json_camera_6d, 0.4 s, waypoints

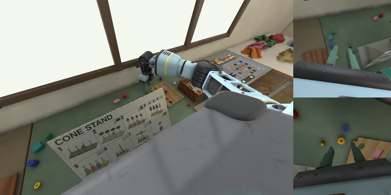R 1 -82 709, 1 64 77, 51 -66 55, 48. L -465 126 204, -5 17 99, 100 -6 6, 26. Base. Head -30 50. Camera 1362, 0 -64 -77
{"right": {"position": [0.001, -0.082, 0.709], "rotation": [-0.859, -0.389, 0.333, 0.512, -0.662, 0.548], "gripper": 0.048}, "left": {"position": [-0.465, 0.126, 0.204], "rotation": [-0.071, -0.984, 0.162, 0.996, -0.063, 0.057], "gripper": 0.026}, "base": [0.000, 0.000, 0.000], "head": [-0.525, 0.873]}

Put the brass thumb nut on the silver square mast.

{"right": {"position": [-0.002, -0.050, 0.742], "rotation": [-0.854, -0.394, 0.338, 0.519, -0.659, 0.544], "gripper": 0.048}, "left": {"position": [-0.465, 0.126, 0.204], "rotation": [-0.072, -0.984, 0.162, 0.996, -0.063, 0.056], "gripper": 0.026}, "base": [0.000, 0.000, 0.000], "head": [-0.524, 0.873]}
